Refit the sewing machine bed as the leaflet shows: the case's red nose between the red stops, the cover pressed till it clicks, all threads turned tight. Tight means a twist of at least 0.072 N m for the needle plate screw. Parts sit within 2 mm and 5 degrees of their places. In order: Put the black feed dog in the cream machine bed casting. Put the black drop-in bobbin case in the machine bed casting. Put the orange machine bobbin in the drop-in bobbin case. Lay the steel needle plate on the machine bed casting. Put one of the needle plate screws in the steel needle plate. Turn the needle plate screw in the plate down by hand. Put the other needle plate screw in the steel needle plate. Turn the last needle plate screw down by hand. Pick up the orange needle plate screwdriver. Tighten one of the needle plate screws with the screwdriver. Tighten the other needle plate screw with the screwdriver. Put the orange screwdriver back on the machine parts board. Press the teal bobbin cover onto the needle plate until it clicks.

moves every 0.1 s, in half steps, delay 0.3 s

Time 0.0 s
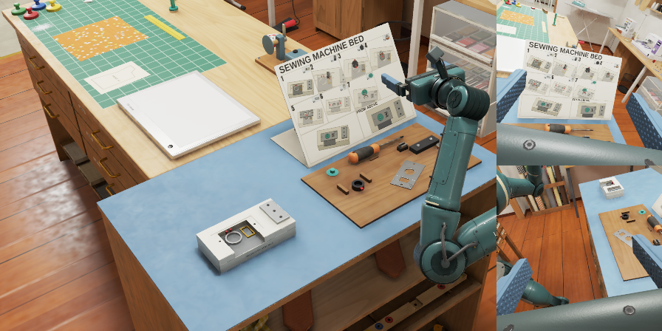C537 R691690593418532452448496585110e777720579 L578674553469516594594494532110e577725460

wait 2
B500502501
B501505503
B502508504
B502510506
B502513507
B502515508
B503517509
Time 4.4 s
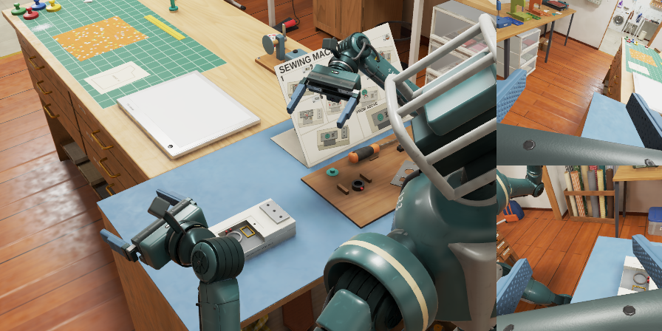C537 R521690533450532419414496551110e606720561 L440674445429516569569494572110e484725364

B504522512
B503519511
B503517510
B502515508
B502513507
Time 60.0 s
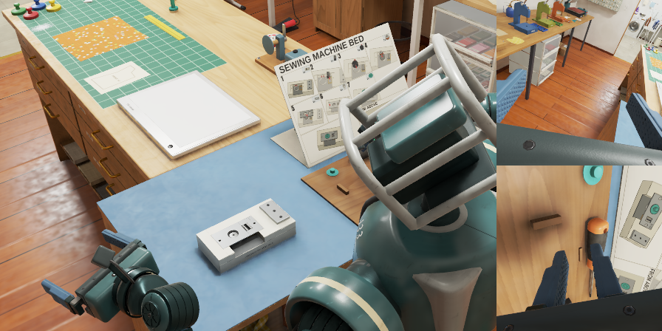C537 R567754587485584552435452558026e646695540 L423674421424516563563494578110e472725342

R601508568456498484500
R586514559451496490500
R572520548452496495500
R549528532460498498500
R528534519469498499500
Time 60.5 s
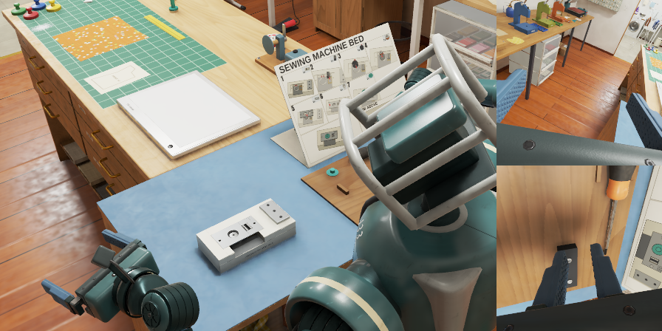C537 R595755606499596529428480566026e649692537 L423674421424516563563494578110e472725342

R511534507482498499500
R503526503492500499500
R502514499
R500504500
hold
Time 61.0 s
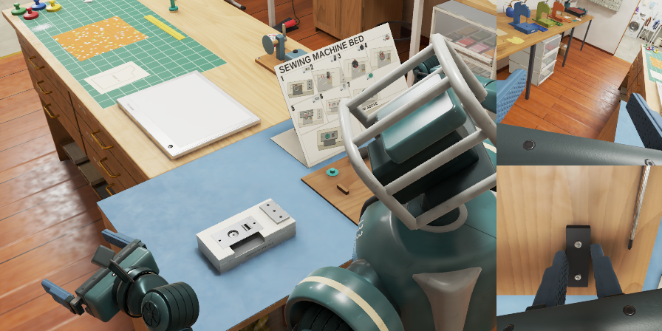C537 R603763612500600500426500568026e639700545 L423674421424516563563494578110e472725342

hold
R500500500500500500492
R500504500
R500508500
R500512500
R500512500503500500500
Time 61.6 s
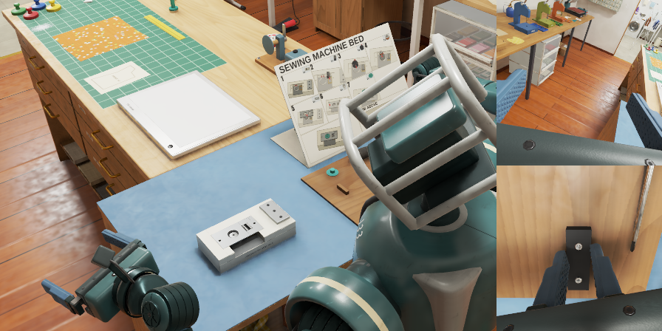C537 R603764612500600500427500568020e638700545 L423674421424516563563494578110e472725342

R500512500
R502510499
R500510500
R500510500
R500510500
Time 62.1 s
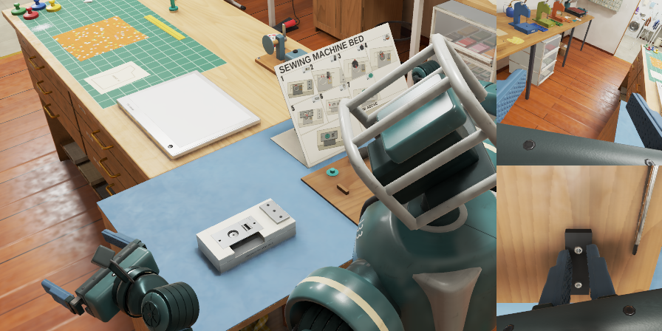C537 R604766612500600501427499568018e638701545 L423674421424516563563494578110e472725342

R500510500
R500510500
R500510500
R500500500
hold
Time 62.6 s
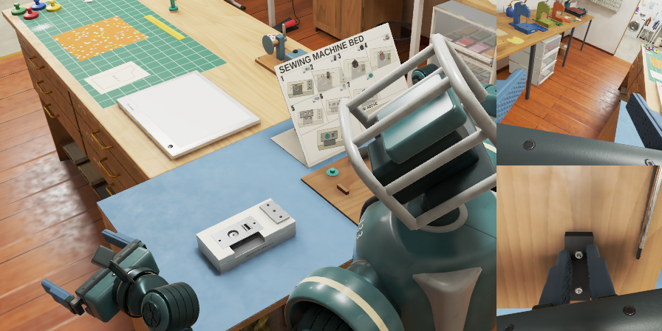C537 R604769612500600501427499568018e638701545 L423674421424516563563494578110e472725342

hold
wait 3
R501500502500500500482
hold
hold
hold
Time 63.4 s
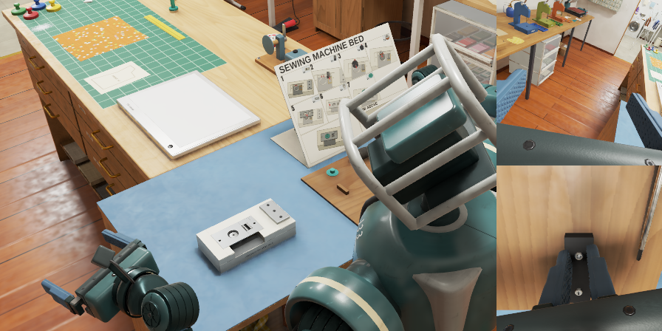C537 R603769611500600501427499568018e638701545 L423674421424516563563494578110e472725342

hold
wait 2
R500490500
R500478500502498499500
R499462498512496498500
R492450493524492498500
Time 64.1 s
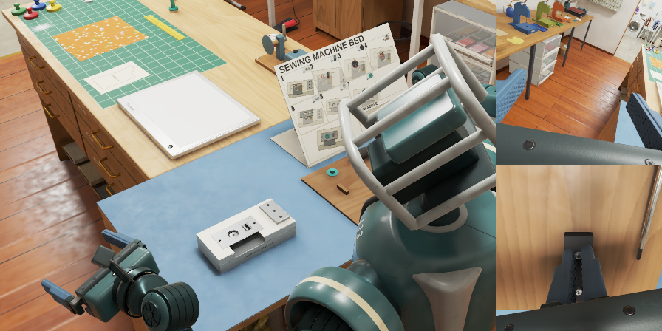C537 R604769612500600501427499568008e638701545 L423674421424516563563494578110e472725342

R471446480537486498500
R444450463543480499500
R421464446546472499500
R406476434544468498500
R400488429539464497500
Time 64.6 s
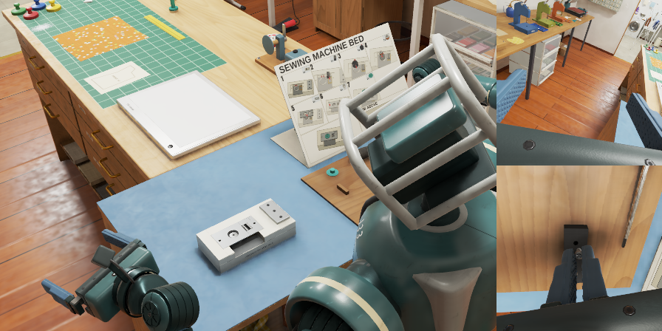C537 R601759610501599517423490563008e645695541 L423674421424516563563494578110e472725342

R394494429532460498500
R391498428520456497500
R391498428511454494500
R393498427504452492500
R393498427502452490500
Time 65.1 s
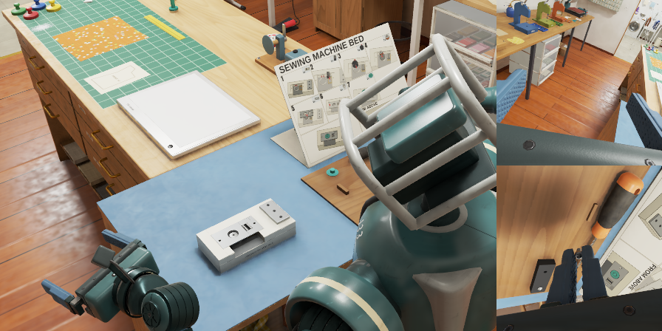C537 R577753594492586551408473530008e650691537 L423674421424516563563494578110e472725342

R393498427502450490500
R393498427504448492500e431546535
R393498427505448491500e421538535
R393498427505448491500e413540532
R391498428507448492500e406538527
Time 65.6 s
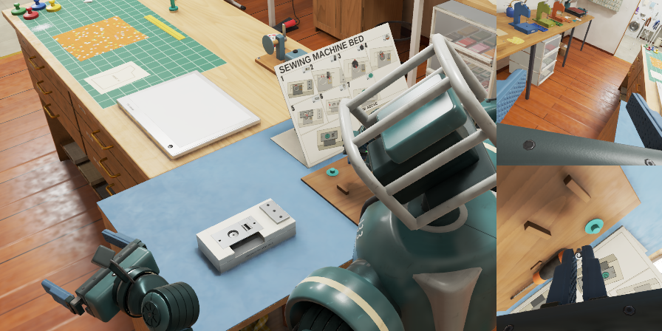C537 R549753574476584548403479487008e638702545 L423674421424516563563494578110e472725342

R391498428508448494500e404536521
R393496427509450495500
R393498427509452495500
R393498427507452492500
R394498429503454488500
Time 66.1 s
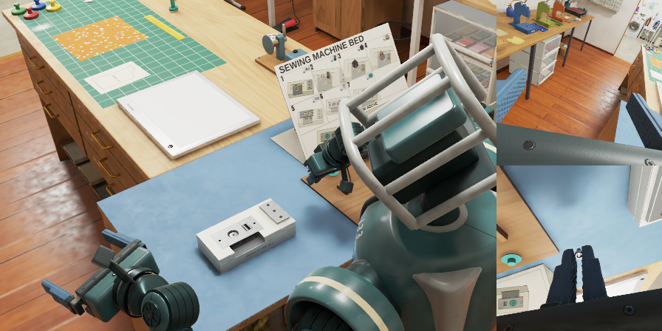C537 R521752555461584538419489443008e615712553 L423674421424516563563494578110e472725342

R394496429497458480500
R395498430492462471500
R399500432488464463500
R409502437486468460500
R419506444485476458500
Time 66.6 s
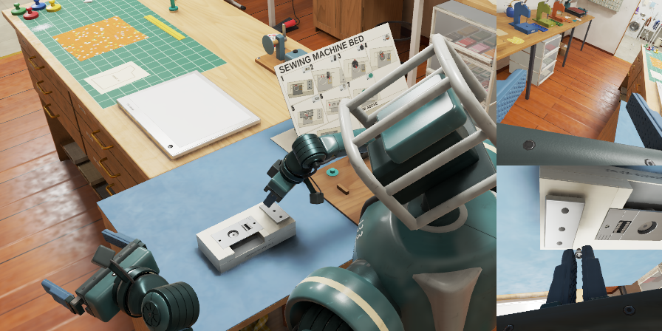C537 R493751536457587523449498414008e585716553 L423674421424516563563494578110e472725342

R431510453486482460500
R450518466489486468500
R467524478493490475500
R485526491496494485500
R496522498498498494500
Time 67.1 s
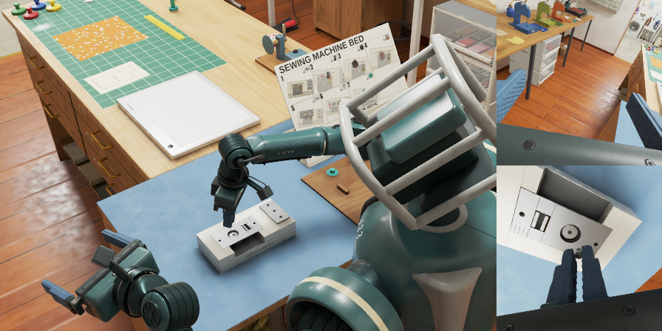C537 R470753521488599504473500404008e549709538 L423674421424517563562494578110e472725342

R501514502
hold
hold
hold
R495502504
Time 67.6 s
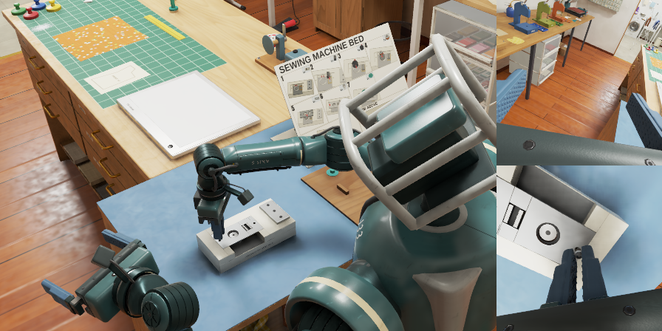C537 R466758518500600499478500403008e540708530 L423674421424516563563494578110e472725342

R495504507
R497502505
hold
hold
hold
R500502500
